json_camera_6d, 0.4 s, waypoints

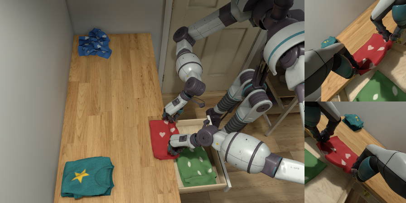R 110 104 1401, -5 61 79, -93 25 -26, 0, tips 22 43 153, 31 60 154, 7 62 153. L 127 254 1285, -6 62 79, 99 15 -5, 0, tips 19 -48 153, 30 -64 155, 4 -60 154. Base. Camera 2019, 5 -61 -79
{"right": {"position": [0.110, 0.104, 1.401], "rotation": [0.354, 0.749, -0.560, -0.934, 0.250, -0.255], "gripper": 0.000, "thumb": [0.022, 0.043, 0.153], "index": [0.031, 0.060, 0.154], "middle": [0.007, 0.062, 0.153]}, "left": {"position": [0.127, 0.254, 1.285], "rotation": [0.153, -0.773, 0.616, 0.987, 0.155, -0.052], "gripper": 0.000, "thumb": [0.019, -0.048, 0.153], "index": [0.030, -0.064, 0.155], "middle": [0.004, -0.060, 0.154]}, "base": [0.000, 0.000, 0.000]}

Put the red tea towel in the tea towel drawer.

{"right": {"position": [0.216, 0.151, 1.482], "rotation": [0.353, 0.750, -0.559, -0.934, 0.250, -0.255], "gripper": 0.000, "thumb": [0.026, 0.078, 0.138], "index": [0.028, 0.038, 0.144], "middle": [0.006, 0.054, 0.149]}, "left": {"position": [0.233, 0.296, 1.360], "rotation": [0.155, -0.773, 0.615, 0.986, 0.155, -0.054], "gripper": 0.000, "thumb": [0.025, -0.081, 0.138], "index": [0.028, -0.038, 0.143], "middle": [0.007, -0.050, 0.148]}, "base": [0.000, 0.000, 0.000]}
